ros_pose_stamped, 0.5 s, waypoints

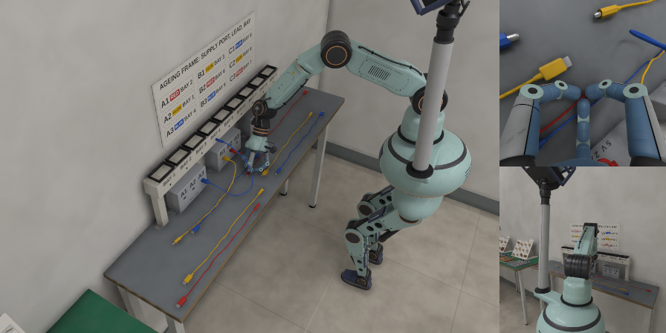R 478 374 6, -8 52 -85, 78 57 27, 9, tips 0 -12 133, 12 6 133, -10 7 130. Base. Camera -125 1416 1178, 37 -62 -69, -86 -51 0
pose: {position: {x: 0.4779, y: 0.3738, z: 0.0056}, orientation: {x: -0.407, y: -0.872, z: -0.226, w: 0.151}}
gripper: {position: 0.0087}
thumb: {thumb_x: 0.0000, thumb_y: -0.0120, thumb_z: 0.1326}
index: {index_x: 0.0121, index_y: 0.0058, index_z: 0.1326}
middle: {middle_x: -0.0097, middle_y: 0.0067, middle_z: 0.1300}
base: {forward: 0.0000, left: 0.0000, turn_left: 0.000}

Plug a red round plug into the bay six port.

pose: {position: {x: 0.4765, y: 0.3761, z: 0.0092}, orientation: {x: -0.407, y: -0.872, z: -0.226, w: 0.154}}
gripper: {position: 0.0000}
thumb: {thumb_x: 0.0000, thumb_y: -0.0030, thumb_z: 0.1327}
index: {index_x: 0.0037, index_y: 0.0024, index_z: 0.1326}
middle: {middle_x: -0.0060, middle_y: 0.0034, middle_z: 0.1328}
base: {forward: -0.0001, left: -0.0002, turn_left: 0.000}
